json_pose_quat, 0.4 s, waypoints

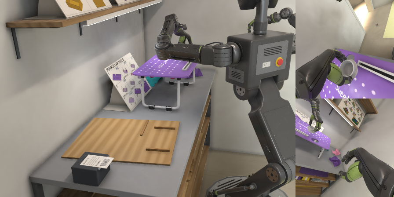R 397 -338 383, 41 23 -88, 77 43 47, 31, tips 15 24 124, 24 69 125, 6 69 125, -10 40 66, -21 39 59. L 544 94 310, 10 1 -100, -14 99 0, 59, tips 15 -10 124, 24 -84 126, 6 -84 125, -10 -42 56, -22 -42 51. Base. Camera -1077 1164 742, 84 -41 -36, -46 -89 -5
{"right": {"position": [0.397, -0.338, 0.383], "rotation": [0.122, 0.492, 0.836, 0.207], "gripper": 0.031, "thumb": [0.015, 0.024, 0.124], "index": [0.024, 0.069, 0.125], "middle": [0.006, 0.069, 0.125], "ring": [-0.010, 0.040, 0.066], "little": [-0.021, 0.039, 0.059]}, "left": {"position": [0.544, 0.094, 0.310], "rotation": [0.048, -0.070, 0.996, 0.004], "gripper": 0.059, "thumb": [0.015, -0.010, 0.124], "index": [0.024, -0.084, 0.126], "middle": [0.006, -0.084, 0.125], "ring": [-0.010, -0.042, 0.056], "little": [-0.022, -0.042, 0.051]}, "base": [0.000, 0.000, 0.000]}

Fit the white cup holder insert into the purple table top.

{"right": {"position": [0.397, -0.339, 0.383], "rotation": [0.122, 0.492, 0.837, 0.207], "gripper": 0.030}, "left": {"position": [0.563, 0.024, 0.293], "rotation": [0.068, 0.004, 0.998, 0.001], "gripper": 0.044, "thumb": [0.016, -0.026, 0.123], "index": [0.023, -0.076, 0.125], "middle": [0.006, -0.077, 0.124], "ring": [-0.010, -0.043, 0.056]}}
